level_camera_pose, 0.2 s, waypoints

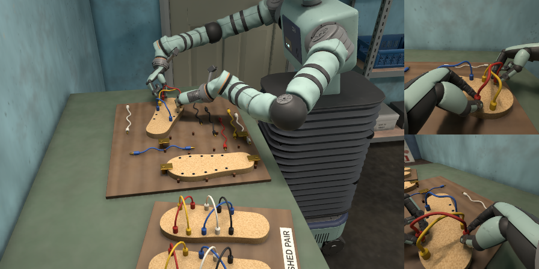R -149 578 1113, 41 74 -53, -83 7 -55, 1, tips 13 29 104, 13 48 105, 6 38 53. L -78 579 1062, -33 68 65, 90 2 44, 1, tips 13 -30 104, 13 -48 106, 5 -38 53. Base. Camera 632, 0 56 83, 100 0 0
R463645528541574447417507445001t500500500i500500500m500500500 L481645516467568565590502544001t500500500i500500500m500500500 B500500500

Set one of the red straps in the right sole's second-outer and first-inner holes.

R463645528543573447417509445000t501513495i502488495 L481645515466567566590502544000t501488496i502512495m500501501
